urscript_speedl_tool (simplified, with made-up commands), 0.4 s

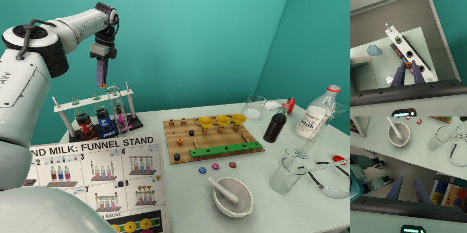R 335 331 49, -6 98 19, 95 0 31, 42. L -326 244 611, -34 94 -1, -2 0 100, 23. Base. Head 36 35. Camera 528, 0 57 82, 100 0 0

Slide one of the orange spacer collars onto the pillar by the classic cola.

right: speedl(in_tool([0.000, 0.000, 0.000, 0.00, 0.00, 0.00]), a=5)
right: rq_move(171)
left: speedl(in_tool([0.244, -0.082, 0.056, 0.19, -0.01, -0.55]), a=5)
left: rq_move(221)
set_base([0.000, 0.000, 0.000])
set_head([0.00, 0.00])
